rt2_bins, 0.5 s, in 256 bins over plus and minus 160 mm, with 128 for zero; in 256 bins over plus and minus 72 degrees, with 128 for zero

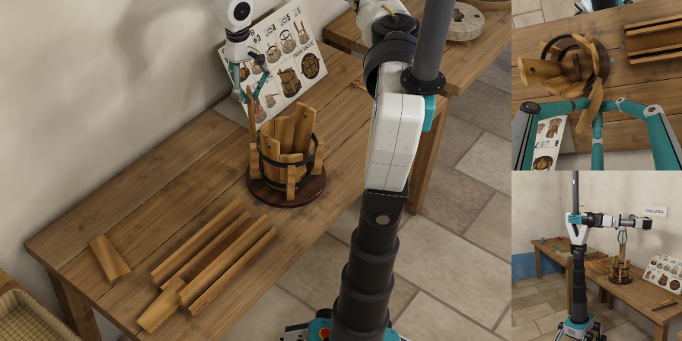R 382 -295 332, -10 -3 -99, 93 35 -10, 7, tips 0 -16 199, 6 4 197, -5 5 197. Base. Camera 122 1075 1459, 12 -69 -71, -99 -17 0

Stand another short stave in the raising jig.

0 116 123 109 127 133 119 244 128 128 128 128 128 128 128 128 128 128 128 128
